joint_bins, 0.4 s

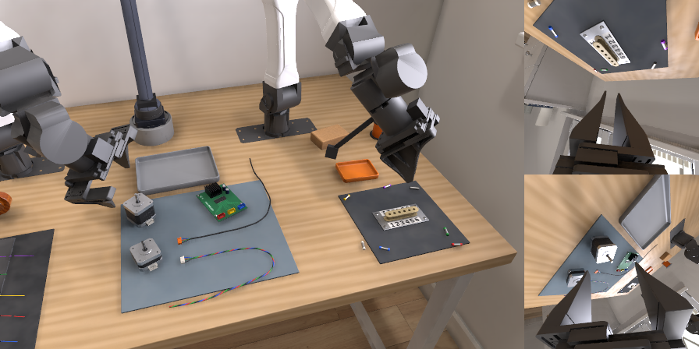R joints 31 8 105 54 56 -22, 293 -68 898, -12 58 -81, -81 41 42, 75. L joints -16 -6 125 19 112 26, 399 446 894, 49 54 -69, -76 65 -3, 18. Camera 878 38 1362, -74 20 -64, 26 96 0

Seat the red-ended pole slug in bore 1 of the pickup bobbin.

128 128 128 128 128 128 255 129 200 63 136 151 155 64
